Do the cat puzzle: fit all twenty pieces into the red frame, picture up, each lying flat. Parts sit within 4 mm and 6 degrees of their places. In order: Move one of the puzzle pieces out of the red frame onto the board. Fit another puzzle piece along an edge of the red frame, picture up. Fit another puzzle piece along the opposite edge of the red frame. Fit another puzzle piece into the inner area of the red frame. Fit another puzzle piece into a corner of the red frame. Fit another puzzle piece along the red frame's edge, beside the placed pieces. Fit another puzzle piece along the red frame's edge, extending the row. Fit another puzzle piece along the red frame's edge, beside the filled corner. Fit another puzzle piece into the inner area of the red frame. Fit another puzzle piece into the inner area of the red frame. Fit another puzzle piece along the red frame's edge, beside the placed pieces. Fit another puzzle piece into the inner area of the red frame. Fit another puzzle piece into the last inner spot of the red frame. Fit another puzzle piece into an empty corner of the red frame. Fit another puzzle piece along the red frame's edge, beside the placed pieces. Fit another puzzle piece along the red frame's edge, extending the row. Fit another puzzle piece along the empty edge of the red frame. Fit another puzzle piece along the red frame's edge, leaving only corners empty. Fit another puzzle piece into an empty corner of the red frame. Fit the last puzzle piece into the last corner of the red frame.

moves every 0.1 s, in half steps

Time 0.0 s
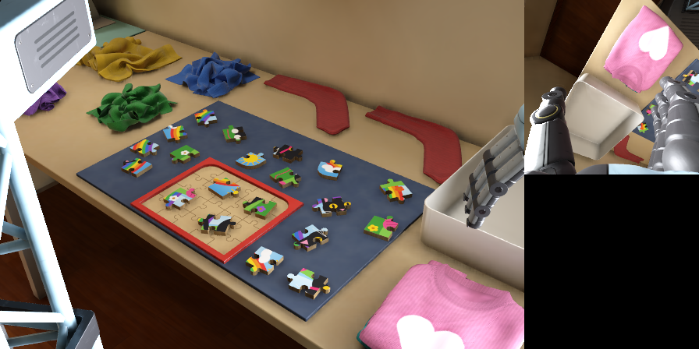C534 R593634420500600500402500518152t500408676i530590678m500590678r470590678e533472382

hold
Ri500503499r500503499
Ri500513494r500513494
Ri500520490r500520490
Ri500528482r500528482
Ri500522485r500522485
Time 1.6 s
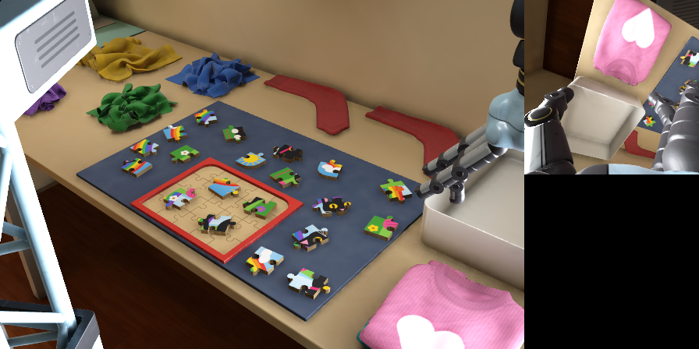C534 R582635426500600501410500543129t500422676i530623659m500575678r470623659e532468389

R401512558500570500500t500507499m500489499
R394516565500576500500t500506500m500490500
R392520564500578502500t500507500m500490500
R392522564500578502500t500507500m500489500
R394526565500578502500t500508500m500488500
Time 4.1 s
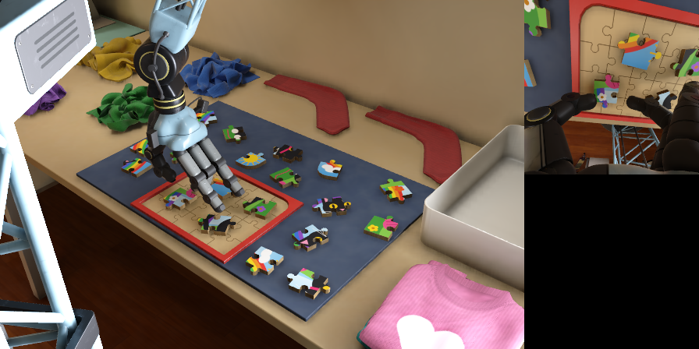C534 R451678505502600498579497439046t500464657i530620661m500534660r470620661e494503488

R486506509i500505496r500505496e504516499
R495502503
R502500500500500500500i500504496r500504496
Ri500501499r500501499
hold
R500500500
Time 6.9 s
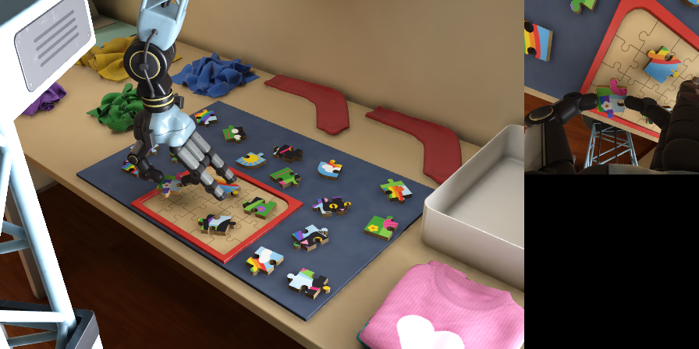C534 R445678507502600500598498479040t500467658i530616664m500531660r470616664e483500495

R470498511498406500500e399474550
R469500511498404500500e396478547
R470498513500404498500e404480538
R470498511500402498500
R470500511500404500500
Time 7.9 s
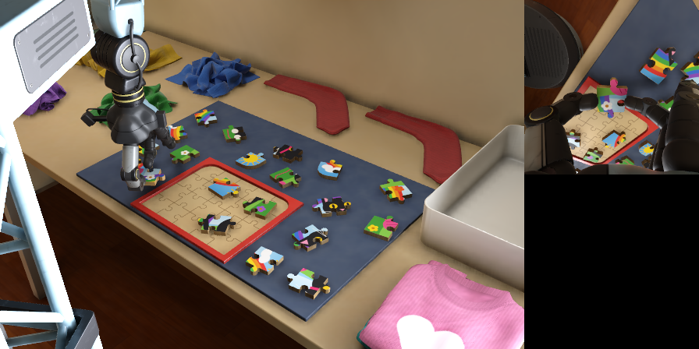C534 R429677513500600502502498600040t500467658i530615665m500531660r470615665e439492511

R470502513500406500500
R470508511500412500500
R477512509500422500500
R482518506500442500500
R488518505500460500500
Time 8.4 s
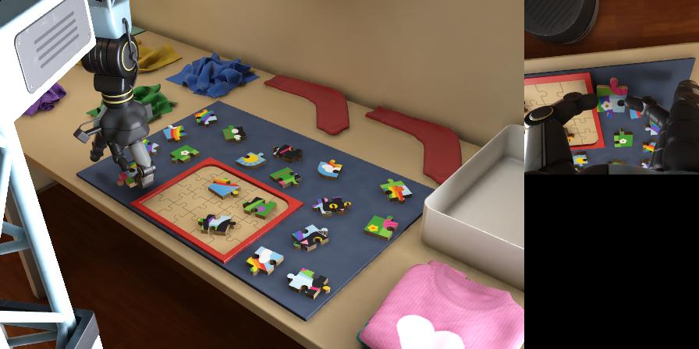C534 R423680515498600502433498575040t500467658i530615665m500531660r470615665e429495512

R493512502500478500500
R498506501500490500500
hold
hold
hold
hold
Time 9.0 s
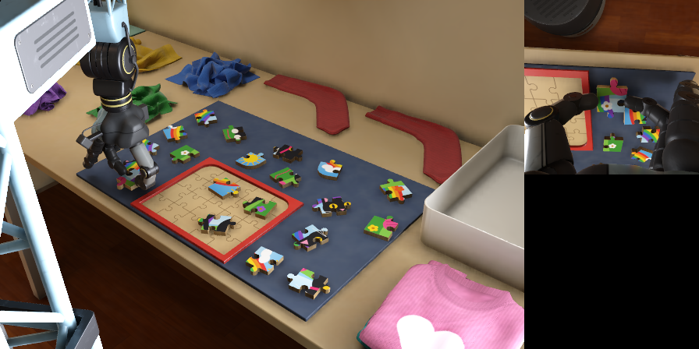C534 R422682516498600501426498567040t500467658i530615665m500531660r470615665e427497513

hold
R500506500
R500514500
R500518498
R502516500i500503497m500498500r500503497
R502512500t500501500i500501499m500499500r500501499
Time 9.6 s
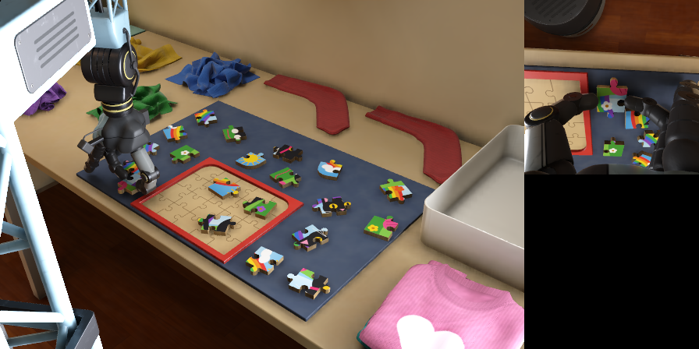C534 R422685516498600501426498567040t500467658i530614666m500531660r470614666e427500513

R500510500t500499500i500501500m500501500r500501500
hold
Rt500498500m500502500
Rt500497500i500505496m500503500r500505496
Ri500507494r500507494
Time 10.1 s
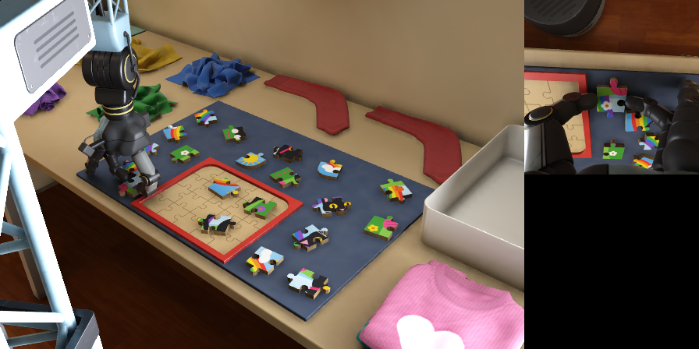C534 R422686516498600501426498567044t500465658i530615665m500532660r470615665e427501514

Ri500508494r500508494
Ri500506495r500506495
Ri500504496r500504496
R500494500i500502498r500502498
R502486500i500502498r500502498
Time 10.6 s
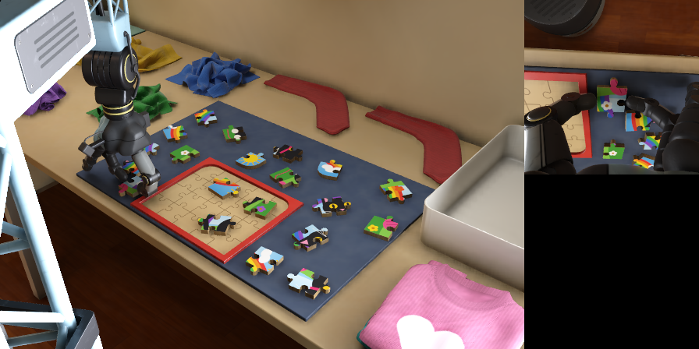C534 R422686516498600501426498567047t500464658i530623658m500534660r470623658e428501514

R504474499500496500500
R513468497500490500500
R528468496500478500500
R546476497500462500500
R567484494500444500500
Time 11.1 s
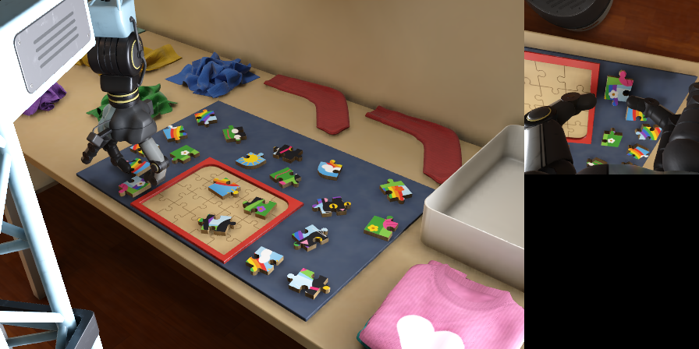C534 R427679515498600501416498554047t500464658i530624657m500534660r470624657e432494512

R586490494500430500500
R596494493500420500500
R601498492500416500500
R601500490500414500500
R599502489500416500500
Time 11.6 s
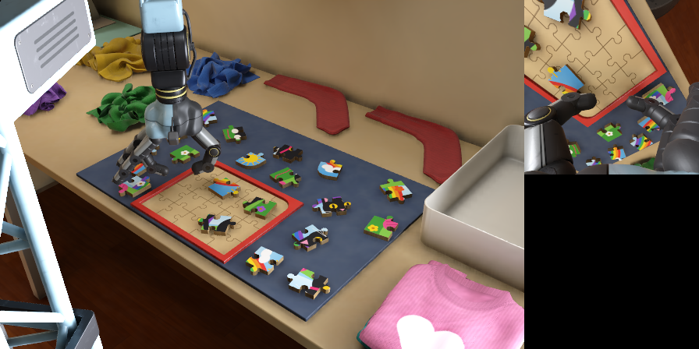C534 R452677514497600500401497486047t500464658i530624657m500534660r470624657e453492507

R593506492500422500500
R582510493500432500500
R563512495500448498500
R544512496500464498500
R521510497500480500500
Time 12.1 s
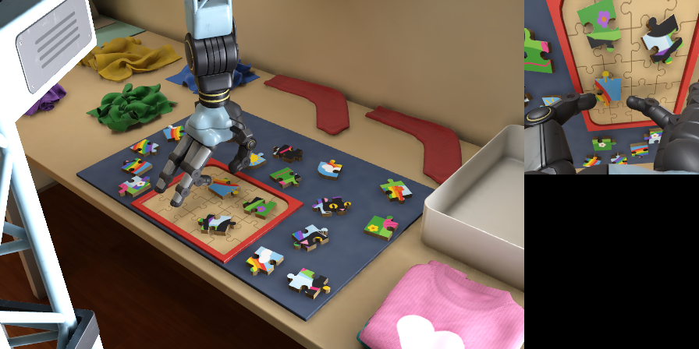C534 R471680512498600499424498435047t500464658i530624657m500534660r470624657e471495500

R510506500500492500500
hold
hold
hold
hold
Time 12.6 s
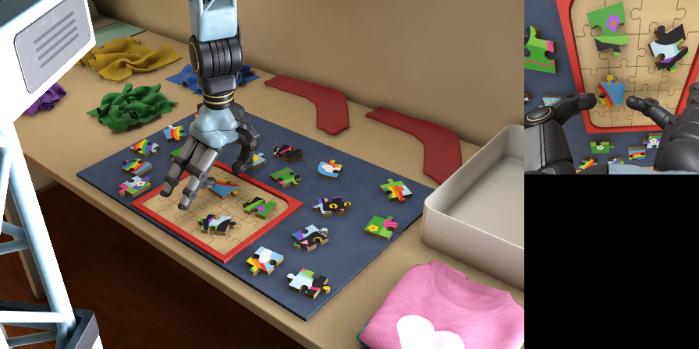C534 R472681512498600499426498432047t500464658i530624657m500534660r470624657e473496500

R498510500
R496520501500502500500
R496524501
R500520502t500501500m500499500
R502516500t500504500m500496500
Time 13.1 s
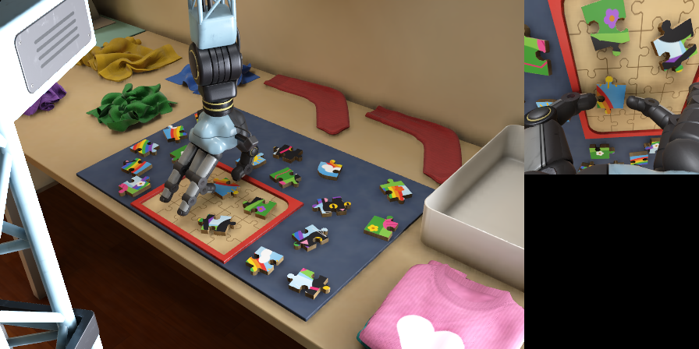C534 R471685512498600499426498433047t500464658i530624657m500534660r470624657e472500501

R500510498
R500504500m500495500
R500500500t500504500m500495500
Rt500502499i500499501m500498499r500499501
Ri500495504m500497499r500495504
Ri500494505m500497498r500494505
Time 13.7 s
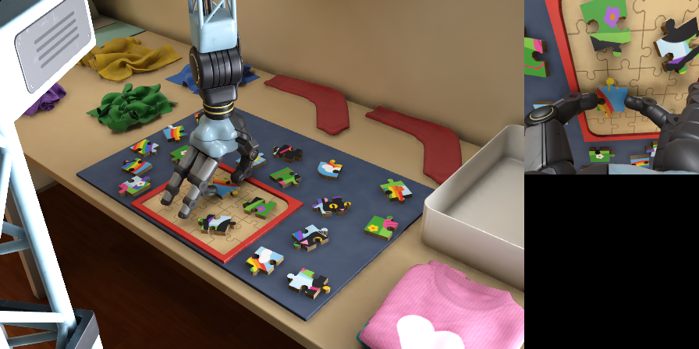C534 R472686512498600499426498433040t500467658i530623658m500531661r470623658e472502501

R500494500i500493506r500493505
R500486500i500495504r500495504
R500476500500504500500i500495504r500495504
R500468500500512500500
R499468504500526500500
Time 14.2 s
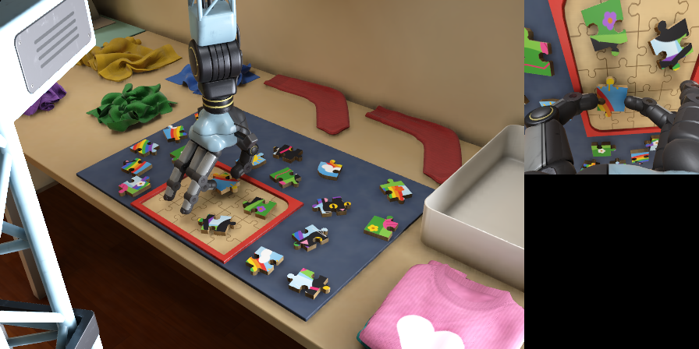C534 R472683512498600499424498435040t500467658i530616664m500531660r470616664e472497500

R499474506500542500500
R499484506500562500500i500498501r500499501
R500488510500578500500
R499494512500588500500
R499498512500594500500
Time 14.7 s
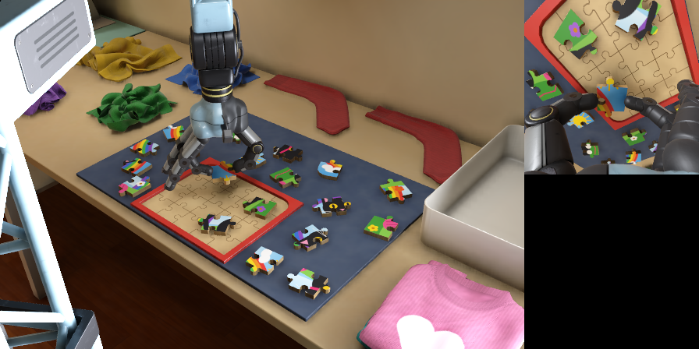C534 R471677514498600500401498489040t500467658i530612666m500531660r470614666e471493500

R500500510500594500500
R500500510500594500500
R500500510500594500500
R498500510500594500500
R498500510500594500500
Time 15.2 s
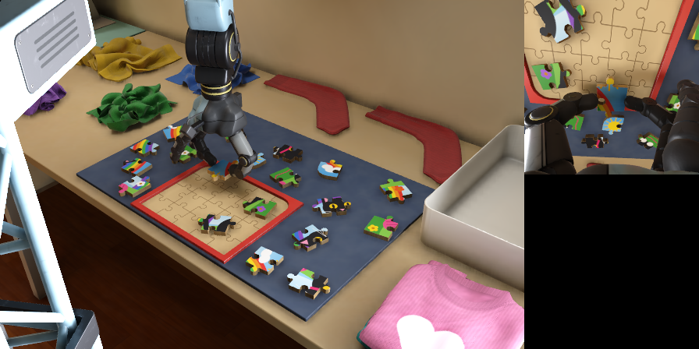C534 R471677517499600502428498569040t500467658i530612666m500531660r470613666e469493501

R498500510500594500500
R500500510500594500500
R499500512502594500500
R497498512502594500500
R497500512500594500500
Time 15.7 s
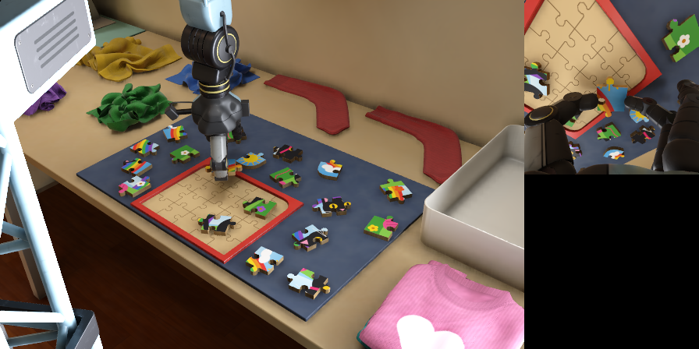C534 R471677520500600503506497600040t500467658i530612666m500531660r470613666e465494503

R497506512500586500500
R500514510500576500500
R501518506500558500500
R499518504500540500500e483518510
R500512502500522498500e490512506
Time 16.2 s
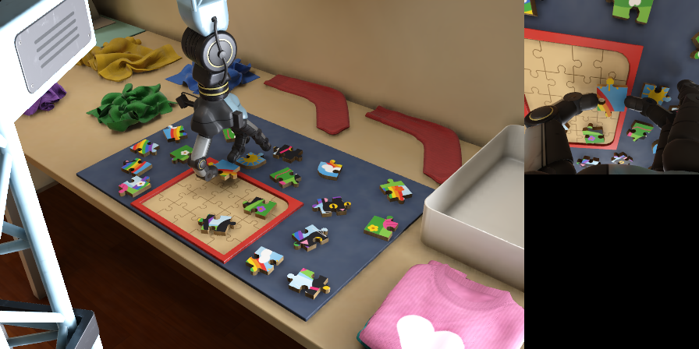C534 R470681522501600501563498578040t500467658i530612666m500531660r470613666e460497506

R500506502e495506503
R500502500502502500500e500502500
Re500500500
Re500498500
Re500498500
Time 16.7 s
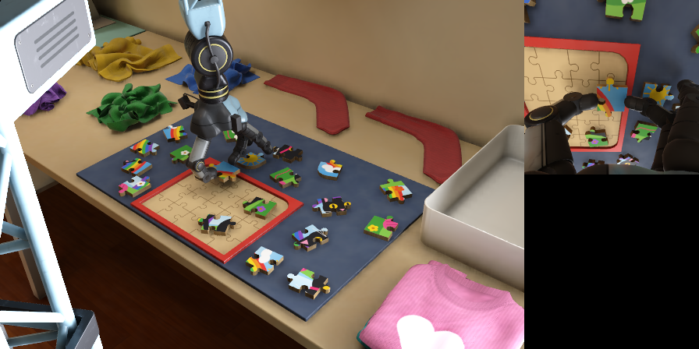C534 R470682522501600502566497575040t500467658i530612666m500531660r470613666e459498506

Re500500500
Re502498499
Re500500500
R500498500e500500500
hold
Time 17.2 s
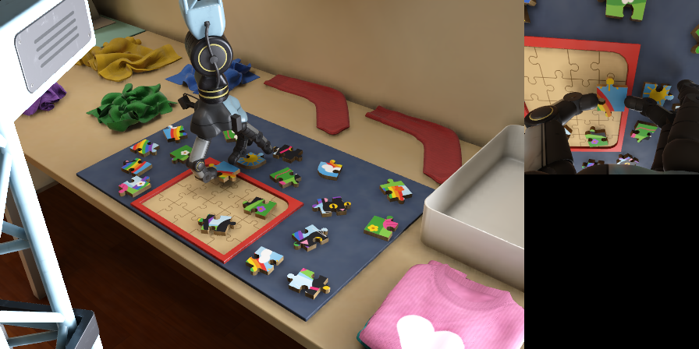C534 R470682522501600502566497575040t500467658i530612666m500531660r470613666e459498506

hold
R502504500498502500500
R502508500497502497500
R500510500
R500510500
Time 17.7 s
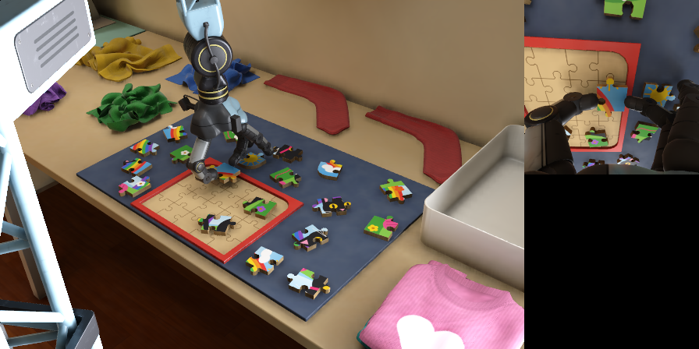C534 R470683522503600501567498574040t500467658i530612666m500531660r470613666e455500508

R502510499
R502512500m500498499
R500510502t500501500m500499500
R500510500t500499500m500501500
hold
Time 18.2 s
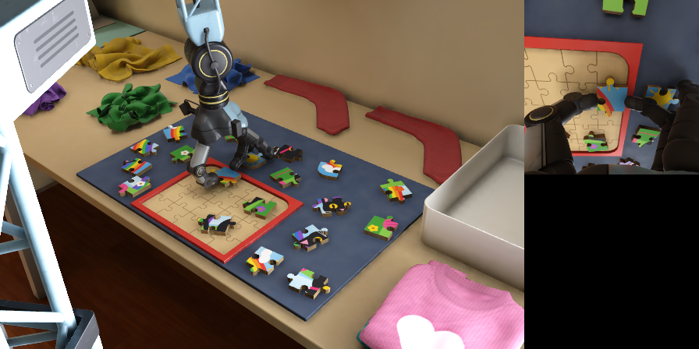C534 R471686522503600501567498574041t500467658i530612666m500531660r470613666e455502508

Rt500498500m500502500
Rt500497500i500501500m500502500r500501499
Ri500506496m500503500r500506496
Ri500509494r500508494
Ri500509493r500508493
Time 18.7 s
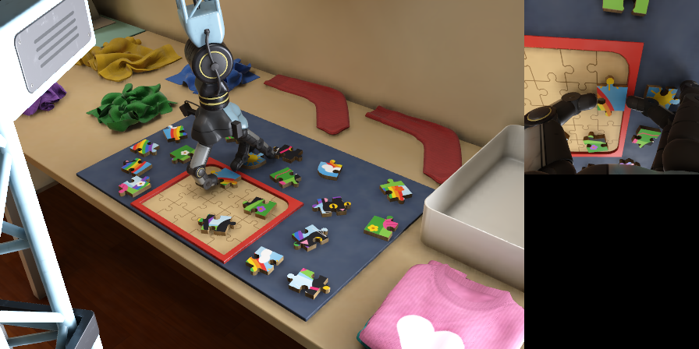C534 R471686522503600501567498574046t500464658i530617663m500534660r470619662e455503508

Rr500505496
R500492500i500504497r500505496
R500484500r500503497
R503474495i500501499r500504496
R507468487500498500500i500502498r500502498
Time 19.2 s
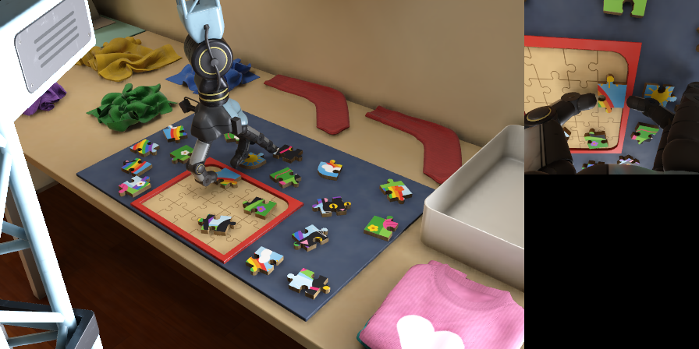C534 R471683522503600501567498574047t500464658i530623659m500534660r470623659e456500508

R519470472500494502500
R529476456500490502500
R542484436500486500500
R549490427500484500500i500503497
R550500424500484502500
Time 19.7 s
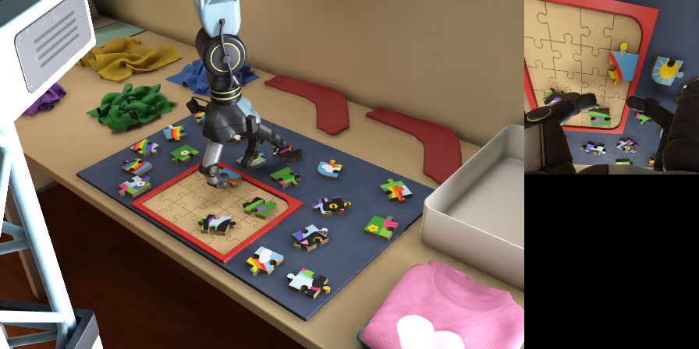C534 R479677510503600501559497581047t500464658i530623659m500534660r470625657e474493499

R547508427501484502500
R539514442501486502500
R529514458500490502500
R516510477
R504506491
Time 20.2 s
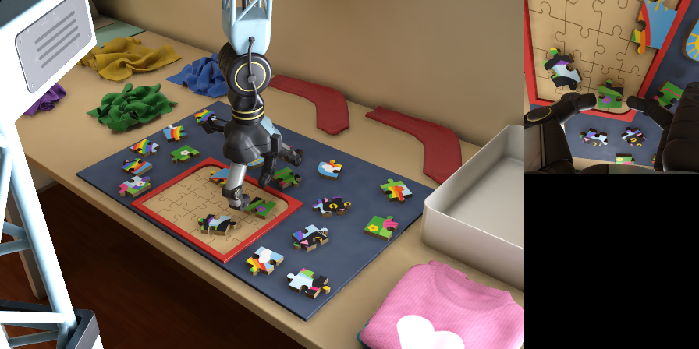C534 R488680496501600502550498586047t500464658i530622659m500534660r470625657e492495488

hold
hold
hold
R502510499
R503522497
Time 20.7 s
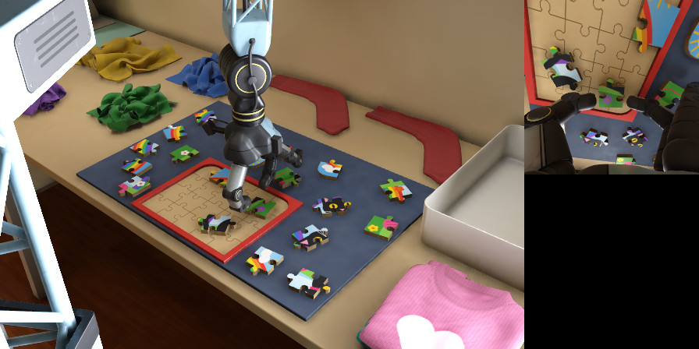C534 R488681496501600502551498586047t500464658i530622659m500534660r470625657e492496488

R503528497
R500524500t500501500i500502498m500499500
R500516500t500504500m500495500
R500510500
Rm500495500
